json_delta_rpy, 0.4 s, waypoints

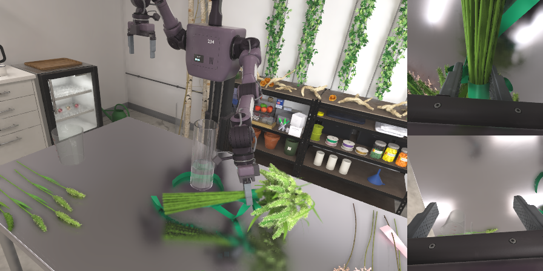R 503 -95 449, 0 0 -100, 0 100 0, 110. L 687 541 98, 18 36 -91, -84 -43 -34, 35. Camera 1364 740 658, -78 -45 -45, -53 85 8

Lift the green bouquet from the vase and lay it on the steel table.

{"right": {"position": {"x": 0.1, "y": 0.4, "z": 0.0}}, "left": {"position": {"x": -2.0, "y": 1.0, "z": -11.7}, "rotation": {"roll": -0.4, "pitch": 0.2, "yaw": 0.3}, "grip": 0.00}}
